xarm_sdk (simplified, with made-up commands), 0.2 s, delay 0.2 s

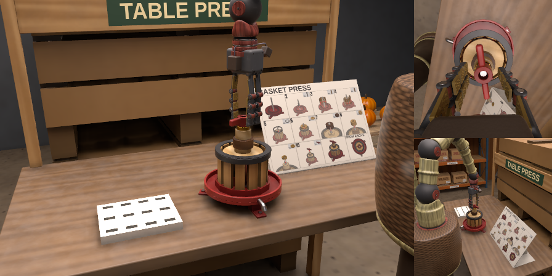R 432 337 248, 0 0 -100, 94 34 0, 56. Base. Camera -473 778 526, 89 -33 -32, -35 -94 -2
arm.set_servo_cartesian([431.9, 336.6, 247.5, 180.0, -0.1, 109.9])
arm.set_gripper_position(361)
base.move(0.0, 0.0, 0.0)

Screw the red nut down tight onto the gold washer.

arm.set_servo_cartesian([431.8, 338.0, 247.0, 179.7, -0.1, 95.7])
arm.set_gripper_position(310)
